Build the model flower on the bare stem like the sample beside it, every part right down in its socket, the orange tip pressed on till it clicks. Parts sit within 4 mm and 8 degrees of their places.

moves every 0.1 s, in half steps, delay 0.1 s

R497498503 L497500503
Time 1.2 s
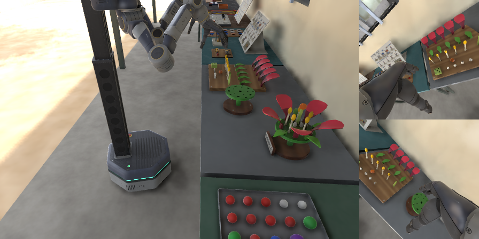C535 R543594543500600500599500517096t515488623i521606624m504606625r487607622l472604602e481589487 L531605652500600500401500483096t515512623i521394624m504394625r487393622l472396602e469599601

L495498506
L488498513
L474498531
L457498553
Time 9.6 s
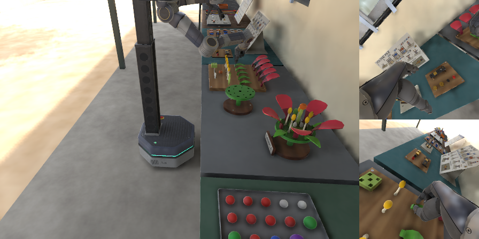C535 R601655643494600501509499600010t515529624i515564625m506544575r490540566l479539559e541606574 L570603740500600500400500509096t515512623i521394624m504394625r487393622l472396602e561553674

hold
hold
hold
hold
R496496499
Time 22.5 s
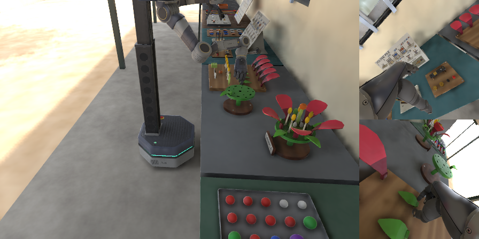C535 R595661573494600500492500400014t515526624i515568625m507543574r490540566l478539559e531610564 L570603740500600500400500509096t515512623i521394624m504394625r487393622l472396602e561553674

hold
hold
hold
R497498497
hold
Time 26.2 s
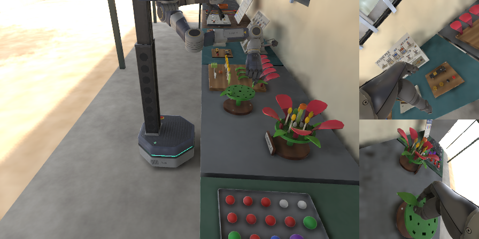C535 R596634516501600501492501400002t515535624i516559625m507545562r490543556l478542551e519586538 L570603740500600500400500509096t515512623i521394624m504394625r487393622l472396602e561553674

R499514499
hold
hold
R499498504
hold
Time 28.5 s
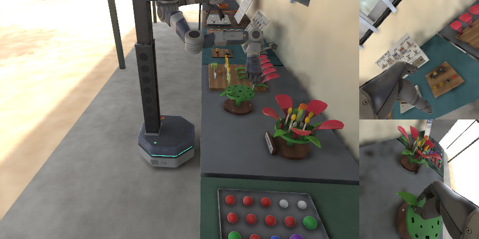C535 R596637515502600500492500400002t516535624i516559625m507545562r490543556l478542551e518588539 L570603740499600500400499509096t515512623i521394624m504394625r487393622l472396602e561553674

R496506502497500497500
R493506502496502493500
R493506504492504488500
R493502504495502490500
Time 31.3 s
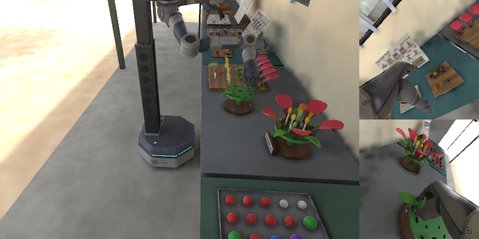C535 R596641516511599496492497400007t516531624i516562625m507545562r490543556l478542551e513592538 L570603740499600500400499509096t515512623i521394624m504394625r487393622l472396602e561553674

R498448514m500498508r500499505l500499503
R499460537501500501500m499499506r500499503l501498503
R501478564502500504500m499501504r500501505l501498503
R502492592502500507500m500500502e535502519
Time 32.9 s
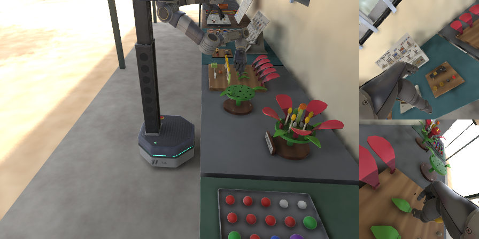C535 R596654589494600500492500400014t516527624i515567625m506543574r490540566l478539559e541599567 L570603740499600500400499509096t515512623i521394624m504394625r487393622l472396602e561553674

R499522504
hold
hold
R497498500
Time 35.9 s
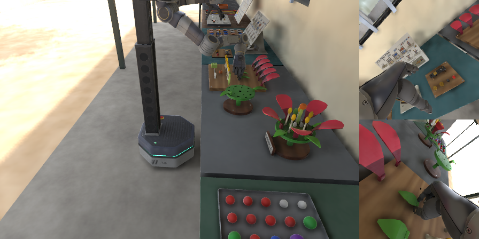C535 R596661590494600501492500400003t515533625i516559626m506543574r490540566l478539559e541602569 L570603740499600500400499509096t515512623i521394624m504394625r487393622l472396602e561553674

R500490500t501513496m500500497
R497476500m500500497r500500497l501501498
R499452499m500500497r500500497l500500498
R497428494500496500500i501489496m500500497l500500498
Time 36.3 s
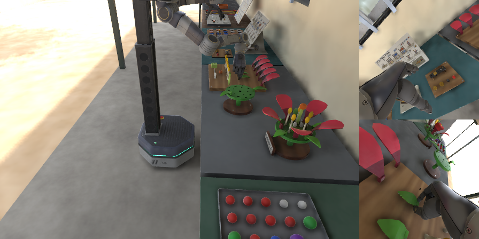C535 R596659590494600501492500400001t515535624i516559625m506543571r490540563l479540556e541601569 L570603740499600500400499509096t515512623i521394624m504394625r487393622l472396602e561553674

R495414479501486499500m500500497r500500497l500500498e503452459
R491412459500474497500e492430432
R486424433500460497500m500500497r500501497l500501498e468416408
R481440412501446499500e440410395
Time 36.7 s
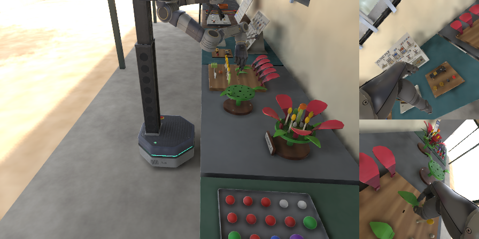C535 R596642586495600500502500400002t515535624i516559625m507544567r491540559l479540554e541591560 L570603740499600500400499509096t515512623i521394624m504394625r487393622l472396602e561553674

R477466399501440499500m500500497l500501498e411424396
R476488396501438499500m500501498r499501499e388460409
R478498397503436497500e370492425
R479496399501436496500e362496440
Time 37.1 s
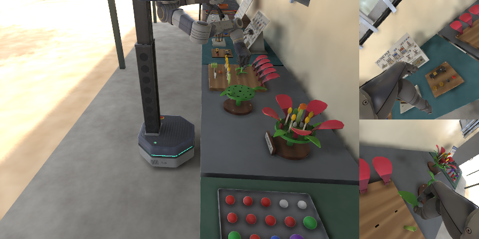C535 R592634565497600499544501410002t515535624i516559625m507544564r490541557l478541551e522576538 L570603740499600500400499509096t515512623i521394624m504394625r487393622l472396602e561553674

R479498399503436497500t502512496m500501499r500501499l500501499e368486457
R479500402503438497500e383482473
R483500413503446497500
R487502428503456497500
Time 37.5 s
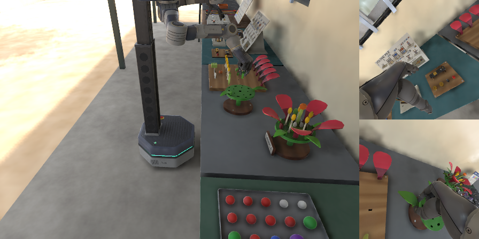C535 R588634543498600500581502441002t515535624i516559625m507545563r490542556l478542551e494574528 L570603740499600500400499509096t515512623i521394624m504394625r487393622l472396602e561553674

R493506455500472497500
R496512480499486499500
R498510496
R497504500
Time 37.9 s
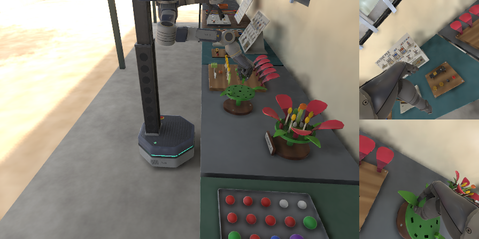C535 R586636532499600501592501461002t515535624i516559625m507546563r490542556l478542550e485574527 L570603740499600500400499509096t515512623i521394624m504394625r487393622l472396602e561553674

hold
R497500503
hold
hold
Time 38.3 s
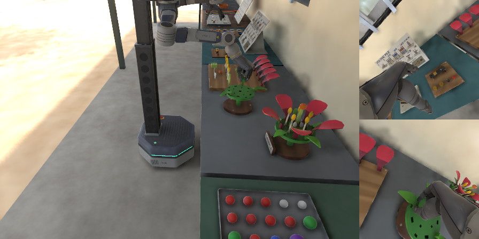C535 R586637531499600501592501461002t515535624i516559625m507546563r490542556l478542550e485574527 L570603740499600500400499509096t515512623i521394624m504394625r487393622l472396602e561553674

hold
hold
R499496504
hold
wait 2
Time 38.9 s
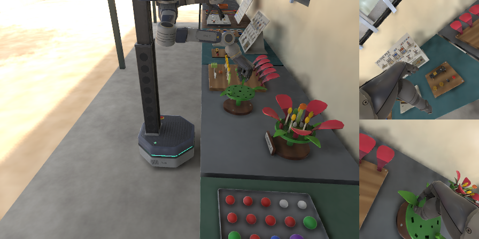C535 R586637532499600501592501461002t515535624i516559625m507546563r490542556l478542550e485575527 L570603740499600500400499509096t515512623i521394624m504394625r487393622l472396602e561553674

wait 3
R499502504
R500506503
R500508500
R499508499500500497500
R494508500498502493500
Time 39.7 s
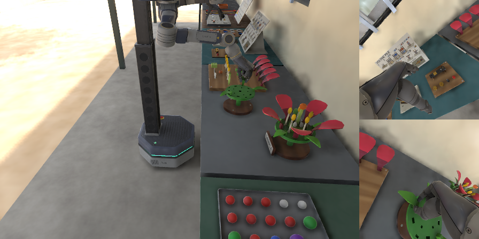C535 R587638532500600501592501461002t515535624i516559625m507546563r490542556l478542550e485576527 L570603740499600500400499509096t515512623i521394624m504394625r487393622l472396602e561553674

R492506503495502490500
R495502506497500492500e490506502
R497500503498500496500
hold
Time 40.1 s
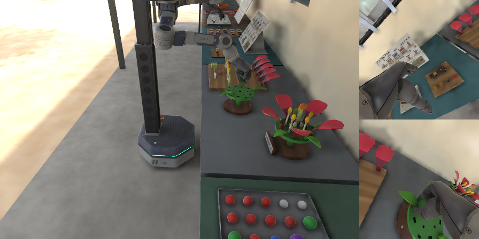C535 R586640532505600499592495460002t515535624i516559625m507546563r490542556l478542550e482578528 L570603740500600500400500509096t515512623i521394624m504394625r487393622l472396602e561553674

hold
hold
hold
hold
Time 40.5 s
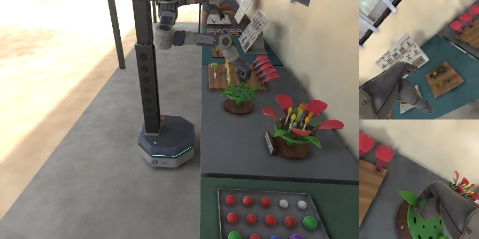C535 R586640532505600499592495460002t515535624i516559625m507546563r490542556l478542550e482578528 L570603740499600500400499509096t515512623i521394624m504394625r487393622l472396602e561553674

R497504503
R497510503500500497500
R497510503
R497508503
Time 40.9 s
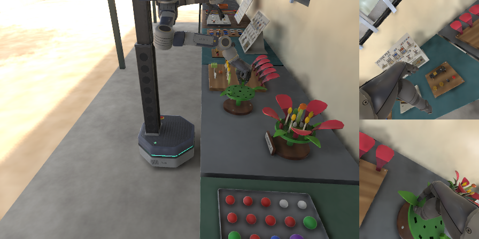C535 R586641532506600499592494460002t515535624i516559625m507546563r490542556l478542550e482579528 L570603740499600500400499509096t515512623i521394624m504394625r487393622l472396602e561553674

R499504501
hold
hold
hold
hold
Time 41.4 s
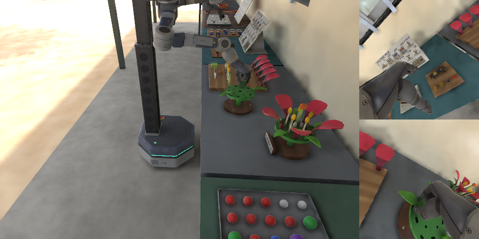C535 R586642532507600499592494460003t515535624i516559625m507546563r490542556l478542550e481580528 L570603740499600500400499509096t515512623i521394624m504394625r487393622l472396602e561553674

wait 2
Rt501506498i501494498
Rt500499500i500499500
Rt500499500i500501500
R497496503t500498500i500503500
R497488503t500497500i499504500
R499478501t500493500i499506500m500500502r500499502l500499501
R499460504500502500500m500498507r500497503l501498505
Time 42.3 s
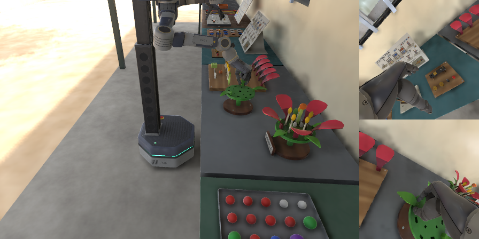C535 R586641532507600499592494460008t515532624i515563625m507546563r490542556l478542550e481579528 L570603740499600500400499509096t515512623i521394624m504394625r487393622l472396602e561553674

R499448516500506500500i500503500m500499504r500498506l500498504e505472494
R504460542500514500500m500499506l501498505e525482496
R510480572499524501500m499500505r500500503l500499504e554502501
R514492600499536504500m499500505r500500502l501499504e587514507
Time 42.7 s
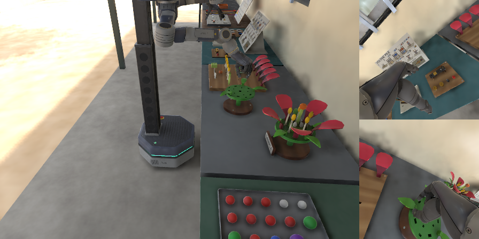C535 R587633538506600499588494453014t515526624i515567625m507544570r490540562l478539556e483575527 L570603740500600500400500509096t515512623i521394624m504394625r487393622l472396602e561553674

R518496618499546504500r500500502l500500502e622518518
R520498628499550504500m500500502r500500502l500500502e643522534
R519498632499550504500r500500502l500500501e655522557
R519498632499550504500r500500502e654520578
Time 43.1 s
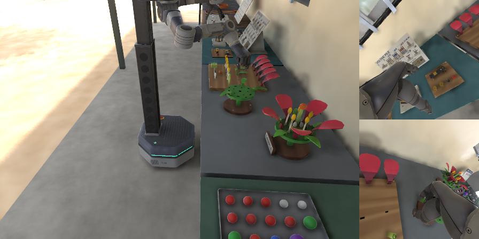C535 R591632563502600497568496427015t515526624i515568625m506544574r490540564l478539559e507579531 L570603740499600500400499509096t515512623i521394624m504394625r487393622l472396602e561553674

R518500631499550504500e644522598
R515508631500550506500e632508614
R515520631502550504500e619476622
R518542631502548504500e604462632
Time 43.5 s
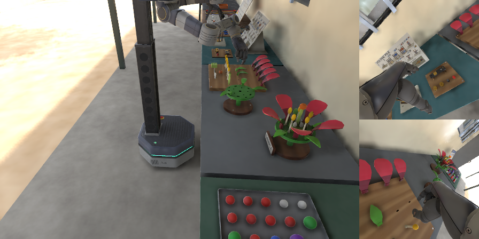C535 R594633591498600496536498407015t515526624i515568625m506543574r490540566l478539560e538583552 L570603740499600500400499509096t515512623i521394624m504394625r487393622l472396602e561553674

R519562627502548504500e584470644
R518576618503546503500e556508645
R515582604503540500500e529540636
R507578569503526500500e508546597
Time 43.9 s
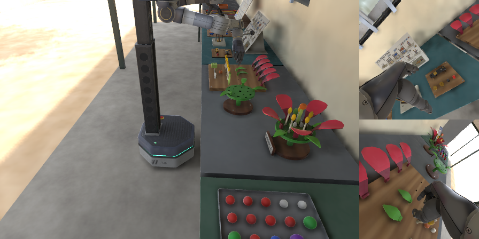C535 R599650621494600499498499400015t515526624i515568625m506543574r490540566l478539560e557581589 L570603740499600500400500509096t515512623i521394624m504394625r487393622l472396602e561553674

R503566535503514500500e498536561
R500542511501506499500
R499522501
hold
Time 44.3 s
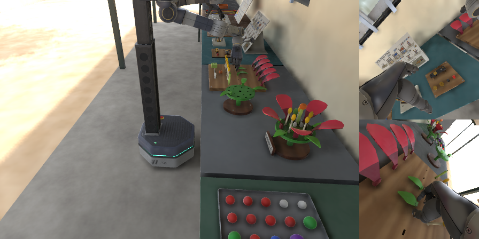C535 R599661626494600500491499400015t515526624i515568625m506543574r490540566l478539560e556587598 L570603740499600500400500509096t515512623i521394624m504394625r487393622l472396602e561553674

hold
R499498499
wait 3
R497500497
R496500496
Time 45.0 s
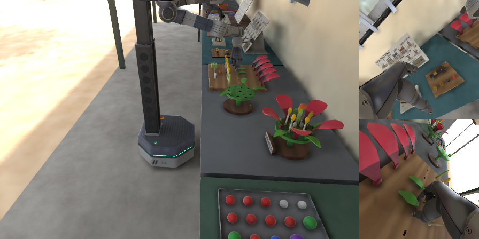C535 R599661626494600500492500400015t515526624i515568625m506543574r490540566l478539560e556587598 L570603740499600500400499509096t515512623i521394624m504394625r487393622l472396602e561553674

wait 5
R499498499
hold
hold
hold
R497500500t500505500i500495500
hold
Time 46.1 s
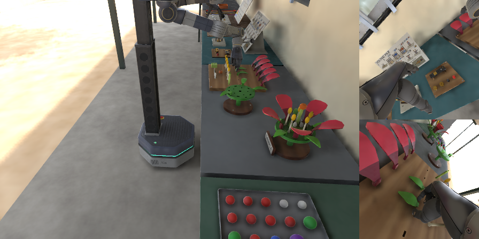C535 R599661625494600500492500400014t515526624i515567625m506543574r490540566l478539560e556587597 L570603740499600500400499509096t515512623i521394624m504394625r487393622l472396602e561553674

Ri500494500
R499500499t500504500i500494500
Rt500504500i500494500
Rt500504500i501494500
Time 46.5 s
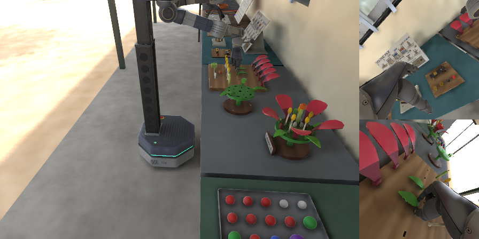C535 R599661625494600500492500400004t515533624i516560626m506544574r490540566l478539560e556587597 L570603740499600500400499509096t515512623i521394624m504394625r487393622l472396602e561553674

Rt500501500i500497499
Rt501505498i501493497m500500499r500501499l501500499
Rt501510497i502490496m500500497r500500497l501500497
R497498500t501512496i502489496
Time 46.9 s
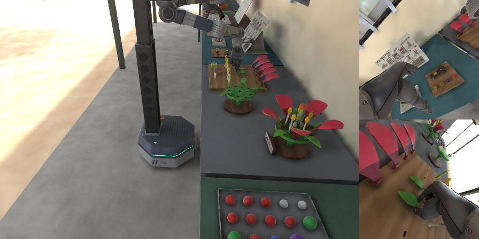C535 R599661625494600500492500400003t515533624i516558625m506544573r490540565l479539559e556587597 L570603740499600500400499509096t515512623i521394624m504394625r487393622l472396602e561553674

R496490499m500500497r500500497l501500497
R497476497m500500497r500500497l501501497
R499452499m500500497r500500497
R497428494500496500500m500500497r500500497l500500498
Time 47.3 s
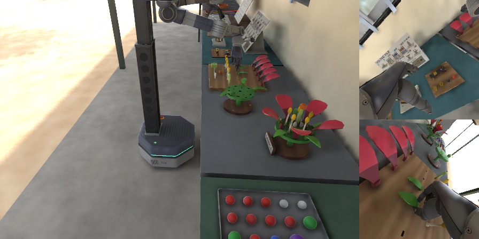C535 R599658625494600500492500400002t515534624i516558625m506544570r490540561l480539555e556586596 L570603740499600500400499509096t515512623i521394624m504394625r487393622l472396602e561553674

R492412479500486500500m500500497r500500497l500500498e505450453
R486408462500472500500e505424436
R479414440501456499500t502511497m500500497r500501498l500501498e494388412
R472428419501442499500e472382392
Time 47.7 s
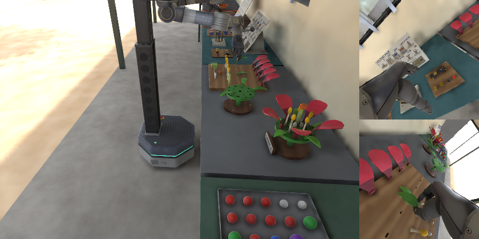C535 R597637618496600499513500401002t515534624i516558625m506544566r491540558l479540552e557568581 L570603740499600500400499509096t515512623i521394624m504394625r487393622l472396602e561553674

R464454406500434500500m500500497l500501499e449410382
R463478405500430500500m500501498r499501499l500501499
R463492405500430500500
R465496405501430499500
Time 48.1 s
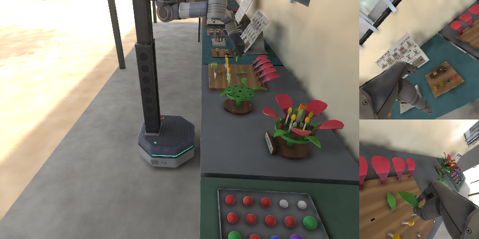C535 R591631599497600498554500416003t515534624i516558625m506545563r490541557l479541551e547555561 L570603740499600500400499509096t515512623i521394624m504394625r487393622l472396602e561553674

R467498406501430499500r500502499l500501500
R466498408503430500500e349490398
R464500406503430500500e334500417
R464500409501432499500e342482446
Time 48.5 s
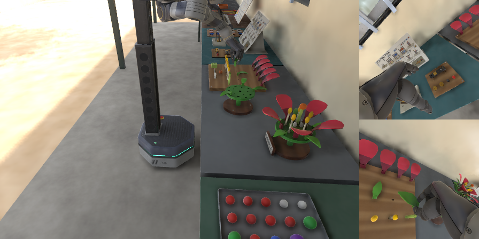C535 R584631579498600498589501455003t515534624i516558625m506545563r490543556l478542551e519550536 L570603740499600500400499509096t515512623i521394624m504394625r487393622l472396602e561553674

R470498423501442499500e380472476
R479496440501452499500e416480490
R483498448501458499500e436494495
R484498450501460499500e448498498
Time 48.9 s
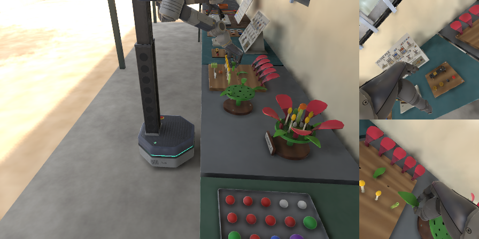C535 R578631561499600499600501499003t515534624i516558625m506545563r490543556l478542551e489546529 L570603740499600500400500509096t515512623i521394624m504394625r487393622l472396602e561553674

R484498450500464500500e453516495
R483498451500464500500e452552490
R481498455500464500500e447582489
R480498448500458500500e456606495
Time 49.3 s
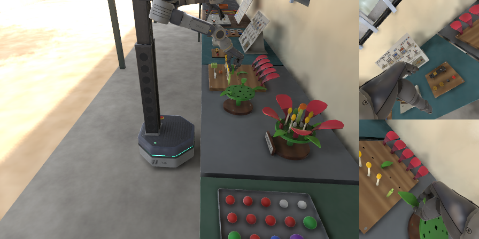C535 R575631551500600499598500522003t515534624i516558625m506545563r490543556l478542551e480550528 L570603740499600500400499509096t515512623i521394624m504394625r487393622l472396602e561553674

R476498434501448501500e475614501
R473500426501442501500e499592504
R473506426501440501500e526552502
R475512433500444500500e540524499
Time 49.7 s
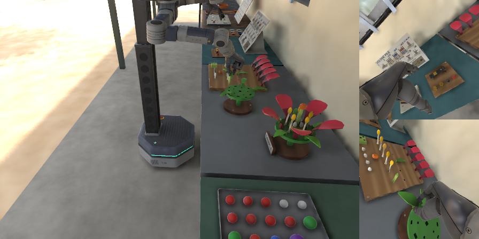C535 R570631534499600501579500561003t515534624i516558625m506545563r490543556l478542551e476574528 L570603740500600500400500509096t515512623i521394624m504394625r487393622l472396602e561553674

R481520455500460500500
R489526476499478501500
R494522492
R496512499
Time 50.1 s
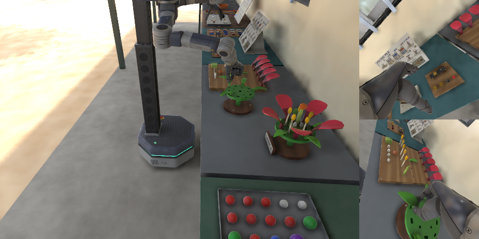C535 R568636528499600501565500576003t515534624i516558625m506545563r490543556l478542551e480577528 L570603740499600500400499509096t515512623i521394624m504394625r487393622l472396602e561553674

hold
hold
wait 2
R499498504500498500500
hold
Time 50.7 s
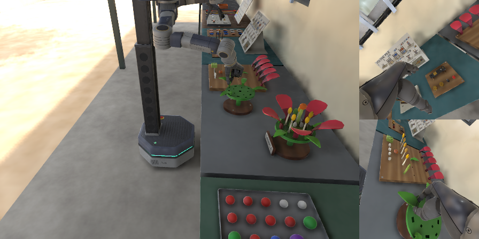C535 R567637527499600501566500576003t515534624i516558625m506545563r490543556l478542551e481578528 L570603740499600500400499509096t515512623i521394624m504394625r487393622l472396602e561553674

R499498504
R499498504
hold
hold
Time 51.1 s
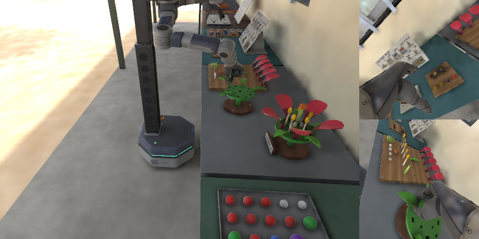C535 R567637528499600501565500576003t515534624i516558625m506545563r490543556l478542551e481578528 L570603740499600500400499509096t515512623i521394624m504394625r487393622l472396602e561553674

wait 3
R499500501
R499502501
R499504501
R500506503
R499506504499504499500
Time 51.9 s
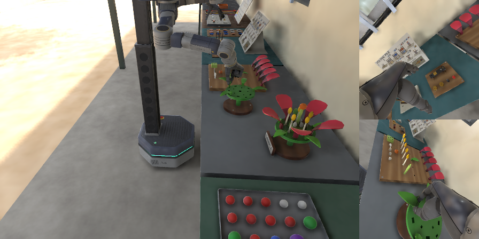C535 R568638528499600501565500576003t515534624i516558625m506545563r490543556l478542551e481578528 L570603740499600500400499509096t515512623i521394624m504394625r487393622l472396602e561553674

R497506503499506499500
hold
hold
hold
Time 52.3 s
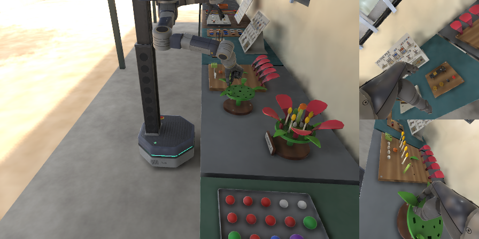C535 R568639528499600500567500574003t515534624i516558625m506545563r490543556l478542551e480579528 L570603740499600500400499509096t515512623i521394624m504394625r487393622l472396602e561553674

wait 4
R497504503499502499500
R497510503
R497512503
R499510501499500499500
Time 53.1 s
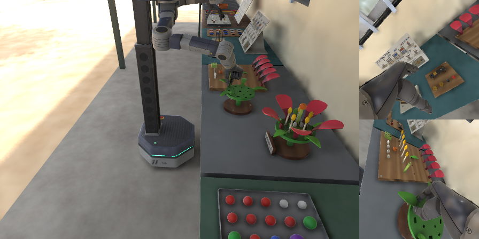C535 R567640528500600500568500574003t515534624i516558625m506545563r490543556l478542551e480580528 L570603740499600500400499509096t515512623i521394624m504394625r487393622l472396602e561553674

hold
hold
hold
hold
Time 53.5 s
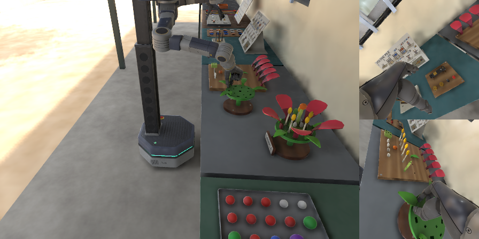C535 R568642528500600499568500574003t515534624i516558625m506545563r490543556l478542551e480581529 L570603740499600500400499509096t515512623i521394624m504394625r487393622l472396602e561553674

hold
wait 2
Rt501506499i500495499
R497496503t500499500i500499500
Rt500498500i500501500
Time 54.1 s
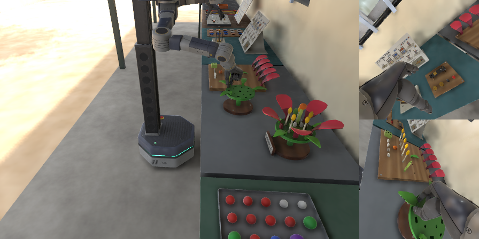C535 R568642528500600499568500574004t515533624i516559626m506545563r490543556l478542551e480581529 L570603740499600500400499509096t515512623i521394624m504394625r487393622l472396602e561553674

R499496501t500497500i500502500
R499488501t500497500i500504500
R499478504t500495500i499508500m500500502r500499502l500499501e501482496
R499460507t500496500m500501504r500497503l501498505
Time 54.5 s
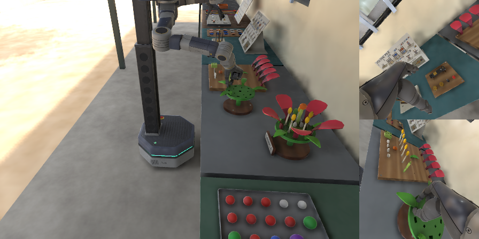C535 R568640528500600499568500574009t515530624i516561626m506545563r490543556l478542551e479581528 L570603740499600500400499509096t515512623i521394624m504394625r487393622l472396602e561553674

R502450513500498500500m500500505r500498506l500499503
R511460535500492500500m500498507r500499504l501498505
R521478560501486501500l500499504e528488496
R531492584501480501500m500499504r500500502e541490497
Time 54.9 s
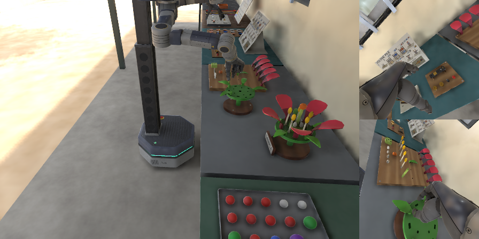C535 R569632533500600499564500576015t515526624i515568626m507544570r490540562l479540556e480576527 L570603740500600500400500509096t515512623i521394624m504394625r487393622l472396602e561553674

R538498601501478501500m500500502r500500502l500500502
R541498609501476501500m500500502r500500502
R541498612501474501500r500500502l501500501e568502506
R539498610501474501500r500500502e578496510
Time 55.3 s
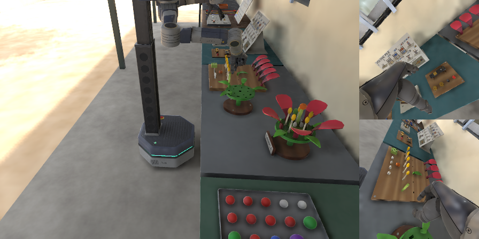C535 R578632554498600500550500586014t515526624i515568626m507543573r490540564l478539559e490575527 L570603740499600500400499509096t515512623i521394624m504394625r487393622l472396602e561553674

R539500610501474501500r500500502e581500515
R539508610501476501500e586504522
R539518610501476501500e589512531
R541540609501476501500e594526543
